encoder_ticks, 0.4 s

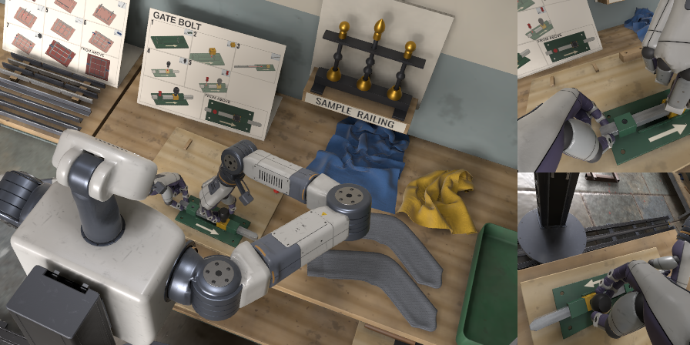R joints 85 33 -105 108 97 -64 -59, 415 -77 81, 19 -23 -95, -61 73 -30, 24, tips 15 28 124, 24 67 126, 5 68 125, -10 42 57, -22 42 51. L joints 16 41 -52 126 15 -59 73, 419 51 35, -2 -47 -88, -100 4 -1, 2, tips 16 -35 123, 17 -60 124, 7 -45 62, -10 -43 56, -22 -41 51. Torso joints 720. Base. Camera -415 -456 1565, 55 19 -82, 41 -91 6
3010,2422,856,3273,3157,1322,1375,24,15,28,124,24,67,126,5,68,125,-10,42,57,-22,42,51,2226,2509,1455,3477,2219,1376,2876,2,16,-35,123,17,-60,124,7,-45,62,-10,-43,56,-22,-41,51,720,0,0,2048

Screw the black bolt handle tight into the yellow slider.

2969,2490,888,3368,2888,1388,2116,10,18,54,115,22,52,121,5,54,120,-11,42,57,-22,42,51,2226,2509,1454,3475,2220,1377,2875,0,20,-70,105,22,-28,106,7,-45,63,-10,-43,56,-21,-41,51,721,0,0,2048
